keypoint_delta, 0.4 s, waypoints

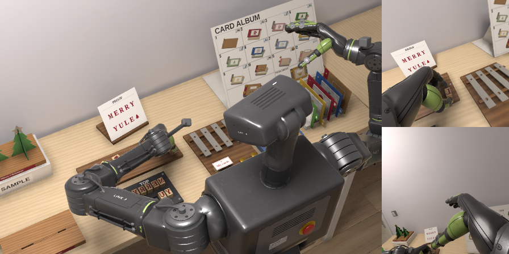R 308 1102 1285, -91 40 -9, -26 -40 88, 96, tips 15 -12 123, 21 106 124, 4 106 125, -13 107 122, -28 104 102. L -34 1512 1269, 38 90 20, 47 0 -88, 18, tips 15 -24 124, 15 -70 125, 6 -44 74, -10 -40 66, -21 -39 60. Base. Camera 2373, 1 75 67, 100 -2 0

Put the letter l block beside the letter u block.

R500500500500500500500500500 L494511508503500496504501496t500499500i500500500m500500500r500500500l500500500 B500500500
